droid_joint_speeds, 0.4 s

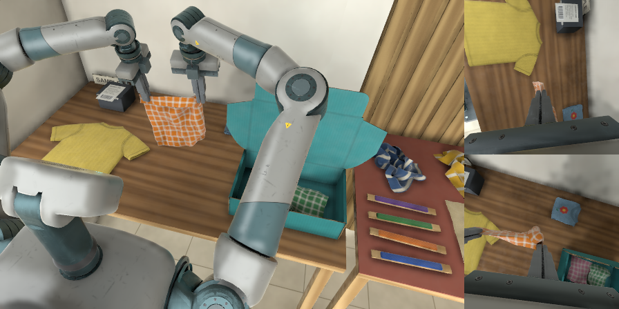R joints 125 14 -99 81 -69 89 59, 647 -17 280, 24 0 -97, 11 -99 3, 2. L joints 124 33 -101 94 107 -89 -31, 645 171 250, 24 0 -97, 97 0 24, 2. Torso joints 530. Base. Camera -126 -287 840, 70 15 -70, 24 -97 3

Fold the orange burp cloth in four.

[0.02, -0.03, 0.00, -0.08, 0.00, 0.02, 0.03, 0.99, 0.01, -0.02, 0.01, -0.05, -0.01, -0.01, -0.03, 1.00, 0.000, 0.000, 0.000, 0.000]
